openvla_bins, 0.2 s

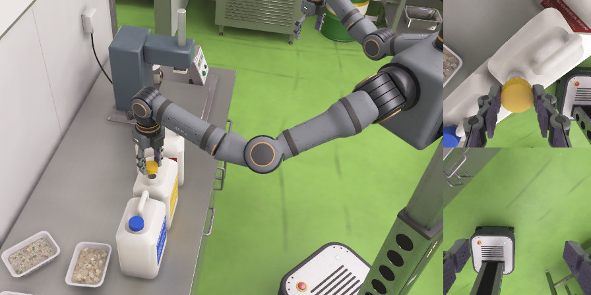R 326 -433 1806, -6 72 70, 77 -41 49, 106. L -205 48 1360, -7 71 70, 74 -43 51, 38. Camera 1269, 6 -72 -70

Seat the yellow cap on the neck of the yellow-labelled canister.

128 128 128 128 128 128 255 128 134 133 128 128 128 0
